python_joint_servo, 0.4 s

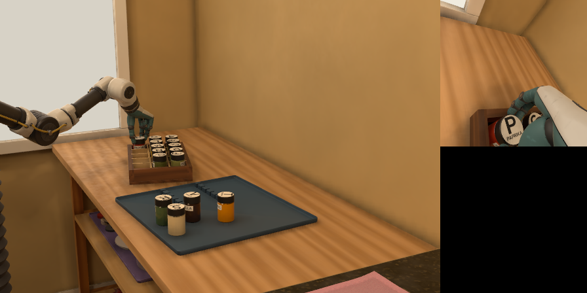R joints 59 -16 60 -1 -77 -13, 704 -52 85, 0 0 -100, 92 38 0, 43, tips 15 17 124, 24 75 125, 7 75 125, -10 43 56, -22 42 51. Torso joints 252. Base. Camera -465 -1883 637, 62 74 -26, 76 -65 -1
arm.servo_j([1.031, -0.271, 1.054, -0.024, -1.348, -0.235])
arm.gripper.move(0.043)
arm.move_thumb(0.015, 0.017, 0.124)
arm.move_index(0.024, 0.075, 0.125)
arm.move_middle(0.007, 0.075, 0.125)
arm.move_ring(-0.010, 0.043, 0.056)
arm.move_little(-0.022, 0.042, 0.051)
torso.move(0.252)
base.move(0.000, 0.000, 0.000)

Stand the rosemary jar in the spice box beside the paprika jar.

arm.servo_j([1.012, -0.242, 1.209, -0.045, -1.474, -0.180])
arm.gripper.move(0.059)
arm.move_thumb(0.015, 0.009, 0.124)
arm.move_index(0.024, 0.083, 0.125)
arm.move_middle(0.007, 0.084, 0.125)
arm.move_ring(-0.010, 0.041, 0.061)
arm.move_little(-0.022, 0.039, 0.056)
